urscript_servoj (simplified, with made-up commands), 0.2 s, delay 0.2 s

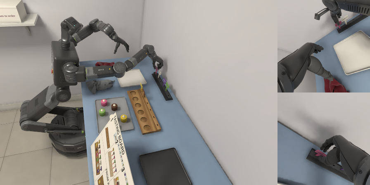R joints 100 11 -59 38 46 -75 31, 777 -177 912, 0 0 -100, 99 -15 0, 18, tips 15 30 124, 23 64 126, 6 63 126, -10 40 66, -22 39 59. L joints 123 17 -79 99 76 -99 80, 504 -8 1021, 0 0 -100, -100 0 0, 96, tips 15 12 123, 21 -106 124, 4 -106 125, -13 -107 122, -28 -104 102. Torso joints 158. Base. Camera 42 -1312 1770, 34 67 -66, 91 -40 7
right: servoj([1.7486, 0.2000, -1.0311, 0.6701, 0.7958, -1.3095, 0.5343])
right: rq_move(206)
right: set_thumb([0.015, 0.030, 0.124])
right: set_index([0.023, 0.064, 0.126])
right: set_middle([0.006, 0.063, 0.126])
right: set_ring([-0.010, 0.040, 0.066])
right: set_little([-0.022, 0.039, 0.059])
left: servoj([2.1430, 0.2932, -1.3794, 1.7360, 1.3240, -1.7192, 1.3994])
left: rq_move(0)
left: set_thumb([0.015, 0.012, 0.123])
left: set_index([0.021, -0.106, 0.124])
left: set_middle([0.004, -0.106, 0.125])
left: set_ring([-0.013, -0.107, 0.122])
left: set_little([-0.028, -0.104, 0.102])
set_torso([0.158])
set_base([0.000, 0.000, 0.0000])

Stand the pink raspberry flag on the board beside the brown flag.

right: rq_move(246)
right: set_thumb([0.015, 0.036, 0.124])
right: set_index([0.024, 0.054, 0.126])
right: set_middle([0.006, 0.053, 0.126])
set_base([0.000, 0.000, 0.0002])
